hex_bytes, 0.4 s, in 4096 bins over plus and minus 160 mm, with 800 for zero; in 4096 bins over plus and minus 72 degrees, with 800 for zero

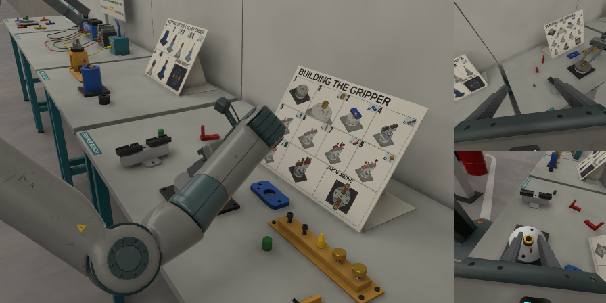R -62 461 863, -50 64 59, 76 0 64, 40. L -418 159 1228, 74 66 14, 15 4 -99, 128. Base. Camera 1353, 0 43 90, 100 0 0

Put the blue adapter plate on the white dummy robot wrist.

73DADE6567A05D68793D6802803801800800800000800800800
